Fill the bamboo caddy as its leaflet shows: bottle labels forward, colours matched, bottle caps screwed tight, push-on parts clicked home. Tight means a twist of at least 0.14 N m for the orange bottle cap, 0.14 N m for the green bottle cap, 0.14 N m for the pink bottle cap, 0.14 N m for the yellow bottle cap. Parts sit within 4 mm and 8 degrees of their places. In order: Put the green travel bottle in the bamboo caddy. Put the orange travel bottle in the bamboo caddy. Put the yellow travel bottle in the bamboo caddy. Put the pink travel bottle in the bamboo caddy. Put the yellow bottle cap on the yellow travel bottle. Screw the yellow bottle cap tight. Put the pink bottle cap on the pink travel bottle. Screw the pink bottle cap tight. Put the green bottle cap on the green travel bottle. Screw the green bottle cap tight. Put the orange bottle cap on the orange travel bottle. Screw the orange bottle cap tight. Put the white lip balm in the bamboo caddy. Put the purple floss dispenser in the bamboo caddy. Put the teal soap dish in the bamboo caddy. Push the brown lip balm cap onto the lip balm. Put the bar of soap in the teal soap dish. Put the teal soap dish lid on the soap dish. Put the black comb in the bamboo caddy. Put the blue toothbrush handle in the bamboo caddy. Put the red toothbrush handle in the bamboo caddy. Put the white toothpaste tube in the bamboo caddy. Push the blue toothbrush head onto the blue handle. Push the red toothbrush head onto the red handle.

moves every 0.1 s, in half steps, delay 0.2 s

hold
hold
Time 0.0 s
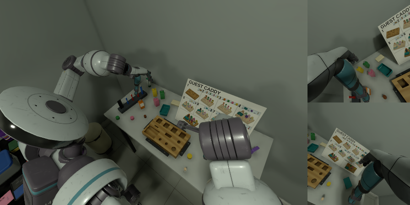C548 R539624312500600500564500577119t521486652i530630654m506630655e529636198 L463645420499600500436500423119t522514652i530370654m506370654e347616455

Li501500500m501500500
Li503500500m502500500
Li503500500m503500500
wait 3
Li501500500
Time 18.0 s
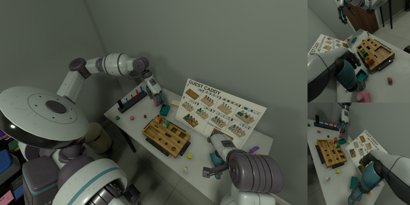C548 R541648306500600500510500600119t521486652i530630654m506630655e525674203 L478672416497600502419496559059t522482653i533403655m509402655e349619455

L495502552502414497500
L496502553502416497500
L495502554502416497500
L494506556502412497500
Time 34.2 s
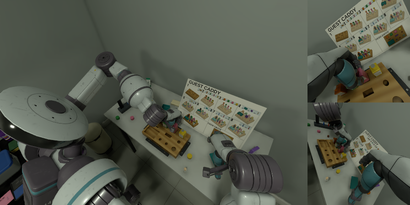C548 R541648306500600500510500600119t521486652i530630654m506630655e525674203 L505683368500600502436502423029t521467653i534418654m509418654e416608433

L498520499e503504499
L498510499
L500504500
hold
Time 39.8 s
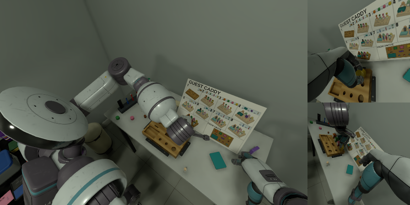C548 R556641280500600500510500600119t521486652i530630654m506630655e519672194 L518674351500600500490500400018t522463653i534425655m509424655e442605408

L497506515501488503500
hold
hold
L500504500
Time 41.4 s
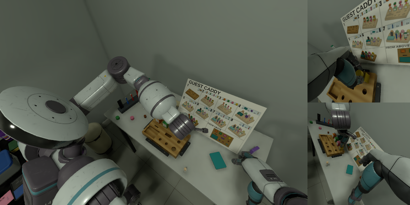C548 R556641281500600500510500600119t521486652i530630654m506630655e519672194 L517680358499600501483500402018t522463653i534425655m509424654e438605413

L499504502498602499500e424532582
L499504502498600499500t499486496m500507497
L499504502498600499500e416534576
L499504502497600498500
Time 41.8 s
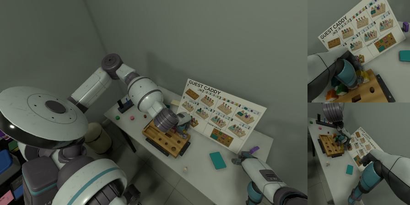C548 R556641281500600500510500600119t521486652i530630654m506630655e519672194 L517681358498600502423500436018t522463653i534425655m509424654e424608428

L499504502497598498500e426538557
L501502503496590499500
L502502504497582501500
L503502502496578499500e466534526
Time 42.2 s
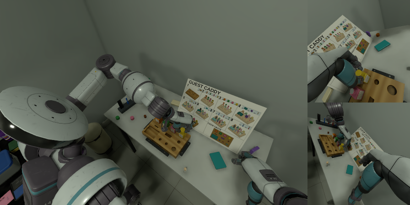C548 R556641281500600500510500600119t521486652i530630654m506630655e519672194 L517681358499600502400499498018t522463653i534425655m509424654e410614438

L503502502497574498500
L501502503498572499500
L501504503497572501500
L503502502497574501500
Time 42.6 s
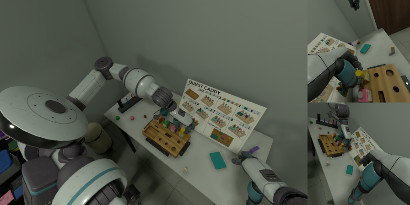C548 R556641281500600500510500600119t521486652i530630654m506630655e519672194 L517681358500600502413499548018t522463653i534425655m509424654e406621442

L503502502497576501500
L502502501500580500500e543560478
L502504501500586500500
L503504499501592503500e574540453
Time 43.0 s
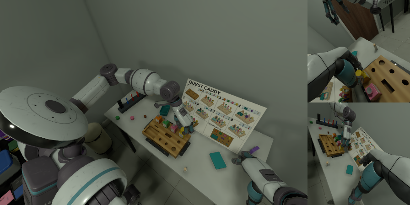C548 R556641281500600500510500600119t521486652i530630654m506630655e519672194 L517681358500600501443499582018t522463653i534425655m509424654e409631441

L503504499501598503500e580512445
L504504498501600503500
L504502498502602501500e585494429
L502504497503602502500e587484423
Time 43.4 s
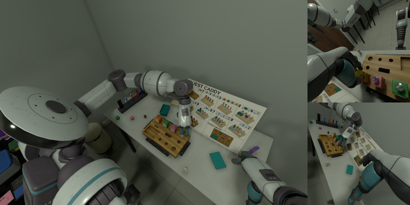C548 R556641281500600500510500600119t521486652i530630654m506630655e519672194 L517681358501600500505500600018t522463653i534425655m509424654e422639433

L501502498503602502500e576442426
L501502498503588502500e560426434
L503502499503568502500e544426445
L503502499502544501500
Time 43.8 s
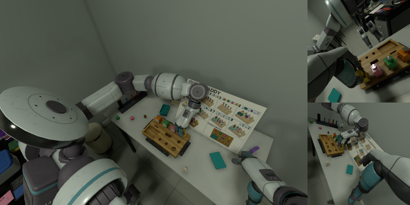C548 R557641281500600500510500600119t521486652i530630654m506630655e519672194 L517681358501600499573500568018t522463653i534425655m509424654e440631417

L502502501
Lt498487497
hold
Lm499507498
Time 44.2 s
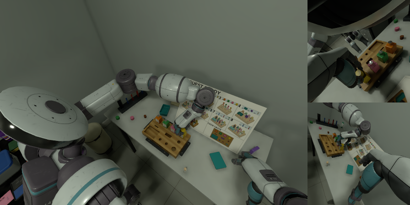C548 R556641281500600500510500600119t521486652i530630654m506630655e519672194 L517681358500600499585500553018t522463653i534425655m509424654e443626412

Lt500494498i500503499m500503499
L502500501t501500500i500499500m501500500
Lm500499500
Lt500501500
L500500500i500499500m500499500
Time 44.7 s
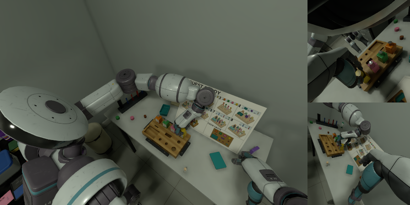C548 R556641281500600500510500600119t521486652i530630654m506630655e519672194 L518680358500600500585500553020t522464653i534424655m509423654e443626412

Lt500501500i500498500m500499500
L500496500500488500500t500505500i500494500m500494500
L500490500502468501500t500507500i500490500m500490500e482494519
L499488502502442501500t500505500i500492500m500493500e465492539
L498494503500418500500t500501500i500496500m500497500e444490559
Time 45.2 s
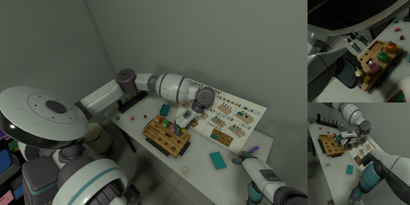C548 R557641281500600500510500600119t521486652i530630654m506630655e519672194 L518680358500600500582500557029t522468653i534419655m509418655e442626414

L498498503498402499500
L499498502497396498500e415492578
L499500502497396498500e411480573
L500498500497396498500e406460565
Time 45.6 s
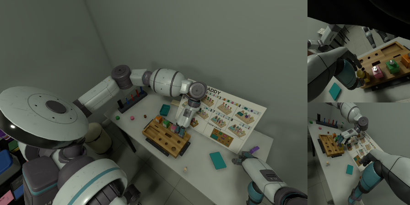C548 R556641281500600500510500600119t521486652i530630654m506630655e519672194 L517679358499600502536498593037t522471653i534413655m509413655e429624426

L498498499497400498500
Re500500500 L497498498498404496500e422422535
L497500498498410496500
L498498499498420496500e452386492
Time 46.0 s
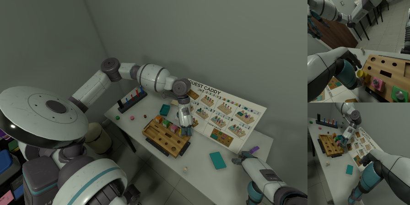C548 R556641281500600500510500600119t521486652i530630654m506630655e519672194 L517679358498600502466498594037t522471653i534413655m509413655e414612436

L499500497498428496500e469370467
L499500497498436496500
L498500496499446497500e494366429
L498500499500454500500
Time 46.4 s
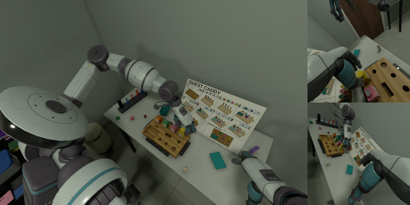C548 R556641281500600500510500600119t521486652i530630654m506630655e519672194 L517679358499600501421499562037t522471653i534413655m509413655e407587430

L498500499500456500500e511370392
L498502499501458498500e516382386
L498500499501458498500e513420412
L498500499502456501500e509468458
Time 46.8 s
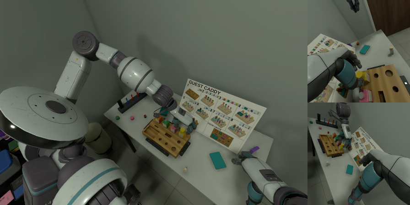C548 R556641281500600500510500600119t521486652i530630654m506630655e519672194 L517679358499600500405499532037t522471653i534413655m509413655e409562411

L501502503502454501500e507502497
L502500504501454498500e507522519
L502500501501450498500e512540532
L499500497501436498500e525562538
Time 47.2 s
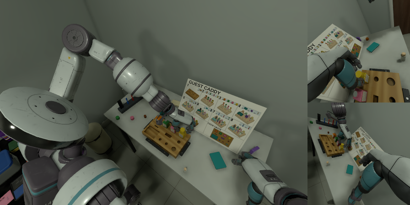C548 R556641281500600500510500600119t521486652i530630654m506630655e519672194 L517679358499600500400499501037t522471653i534413655m509413655e410561408

L501500498503420499500e543578536
L503500499502410501500e562584519
L503500499502404501500e574586504
L501500498502400501500e584604496
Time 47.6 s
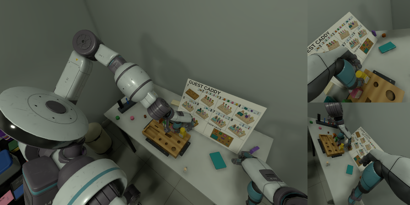C548 R556641281500600500510500600119t521486652i530630654m506630655e519672194 L517679358500600500411500454037t522471653i534413655m509413655e417575415

L499500497502398501500e590636498
L498502499502398504500e588638487
L499504502502398504500
L500504500502398504500
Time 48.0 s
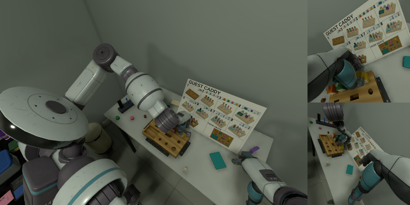C548 R556641280500600500510500600119t521486652i530630654m506630655e519672194 L518678358501600499454500411037t522471653i534413655m509413655e429592416

L499500497502398504500e559528441
L498500496501420506500e542512451
L499500497502450504500e521494468
L500500500501472503500e510490481
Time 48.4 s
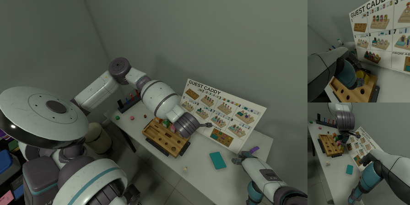C548 R557641281500600500510500600119t521486652i530630654m506630655e519672194 L518679358501600500524500403037t522471653i534413655m509413655e443606408

L500498500499478502500e507490486
L498500499499480502500e507490486
L501500498500480500500
L500500500500480500500e505492489
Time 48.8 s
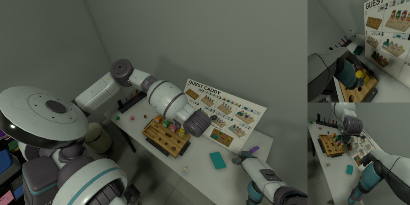C548 R556641281500600500510500600119t521486652i530630654m506630655e519672194 L517678358500600500551500414037t522471653i534413655m509413655e446604402

L500502500499478502500e502482487
L499502497499480502500e501438462
L499500497499478502500e497388428
L498496499500468500500e497362392
